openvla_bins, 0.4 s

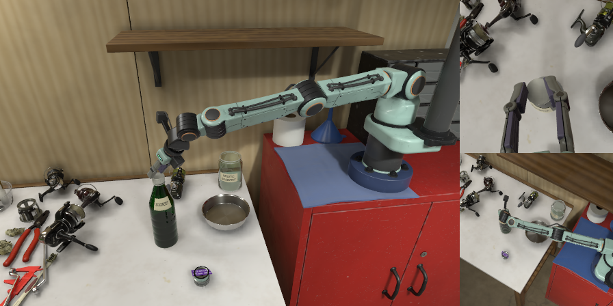R -182 44 777, -48 49 73, 65 -36 67, 23. Camera 661, 0 -87 -49

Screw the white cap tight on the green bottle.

128 128 128 128 128 128 59
